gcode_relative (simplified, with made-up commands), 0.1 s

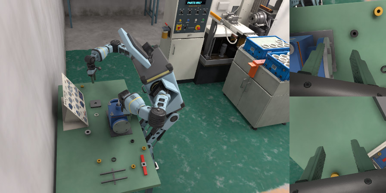R 487 -328 127, -10 14 -99, 40 91 9, 47. L 292 278 195, -20 4 -98, 31 95 -2, 47. Base. Camera 598 1413 1357, -26 -73 -63, -96 28 8

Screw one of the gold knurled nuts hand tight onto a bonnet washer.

T1 G91 G1 X17.4 Y-13.8 Z-10.5 A-1.0 B-1.1 C3.5 S47.0
T2 G91 G1 X-9.7 Y17.7 Z-11.5 A0.3 B1.0 C0.2 S46.5
